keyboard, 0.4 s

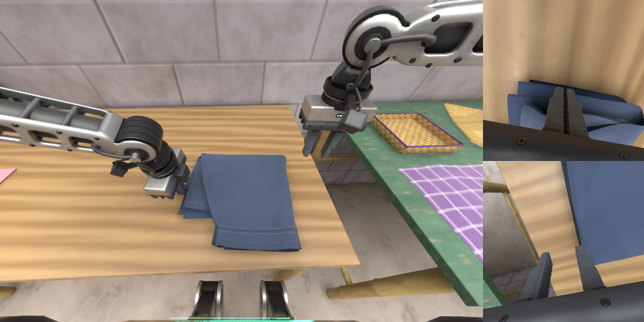R 171 259 265, 0 100 0, -100 0 4, 33. L -167 385 240, 1 99 15, 9 -15 99, 3. Base. Head 0 48. Camera 1236, 0 74 67, 100 0 0

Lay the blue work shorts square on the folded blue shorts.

L> a3 s13 q1 l1 x1
